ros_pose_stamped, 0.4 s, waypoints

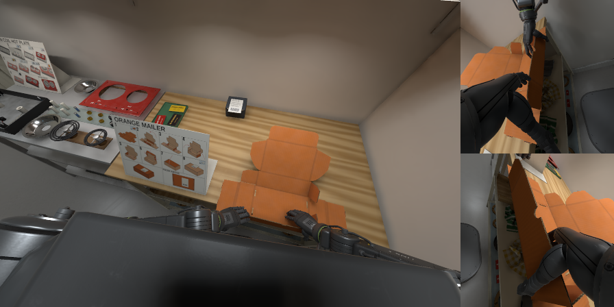R 232 -244 877, -4 -3 -100, 77 64 -5, 81, tips 13 -10 102, 17 88 105, 3 89 105, -11 90 102, -24 88 86. L 191 22 944, -3 7 -100, -47 88 7, 81, tips 13 31 89, 18 -110 90, 3 -111 91, -11 -111 88, -25 -103 72. Base. Head 8 58. Camera 115 9 1566, 53 8 -85, 14 -99 0
right_pose: {position: {x: 0.2324, y: -0.2436, z: 0.8773}, orientation: {x: -0.426, y: -0.904, z: 0.023, w: 0.009}}
right_gripper: {position: 0.0806}
right_thumb: {thumb_x: 0.0127, thumb_y: -0.0103, thumb_z: 0.1023}
right_index: {index_x: 0.0175, index_y: 0.0881, index_z: 0.1046}
right_middle: {middle_x: 0.0031, middle_y: 0.0895, middle_z: 0.1055}
right_ring: {ring_x: -0.0108, ring_y: 0.0900, ring_z: 0.1024}
right_little: {little_x: -0.0235, little_y: 0.0879, little_z: 0.0857}
left_pose: {position: {x: 0.1915, y: 0.0215, z: 0.9435}, orientation: {x: 0.243, y: -0.969, z: -0.035, w: 0.005}}
left_gripper: {position: 0.0806}
left_thumb: {thumb_x: 0.0128, thumb_y: 0.0311, thumb_z: 0.0894}
left_index: {index_x: 0.0179, index_y: -0.1102, index_z: 0.0899}
left_middle: {middle_x: 0.0033, middle_y: -0.1107, middle_z: 0.0910}
left_ring: {ring_x: -0.0106, ring_y: -0.1108, ring_z: 0.0881}
left_little: {little_x: -0.0252, little_y: -0.1032, little_z: 0.0722}
base: {forward: 0.0000, left: 0.0000, turn_left: 0.000}
head: {pan: 0.143, tilt: 1.011}

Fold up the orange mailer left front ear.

right_pose: {position: {x: 0.2321, y: -0.2448, z: 0.8697}, orientation: {x: -0.427, y: -0.903, z: 0.038, w: 0.020}}
right_gripper: {position: 0.0772}
right_thumb: {thumb_x: 0.0127, thumb_y: -0.0054, thumb_z: 0.1041}
right_index: {index_x: 0.0175, index_y: 0.0841, index_z: 0.1056}
right_middle: {middle_x: 0.0029, middle_y: 0.0874, middle_z: 0.1053}
right_ring: {ring_x: -0.0108, ring_y: 0.0830, ring_z: 0.1024}
right_little: {little_x: -0.0235, little_y: 0.0829, little_z: 0.0887}
left_pose: {position: {x: 0.1806, y: 0.0527, z: 0.8774}, orientation: {x: 0.263, y: -0.965, z: 0.001, w: -0.002}}
left_thumb: {thumb_x: 0.0129, thumb_y: 0.0314, thumb_z: 0.0892}
left_index: {index_x: 0.0178, index_y: -0.1104, index_z: 0.0898}
left_middle: {middle_x: 0.0033, middle_y: -0.1107, middle_z: 0.0909}
left_ring: {ring_x: -0.0105, ring_y: -0.1109, ring_z: 0.0880}
left_little: {little_x: -0.0257, little_y: -0.1048, little_z: 0.0693}
base: {forward: -0.0001, left: -0.0001, turn_left: 0.000}
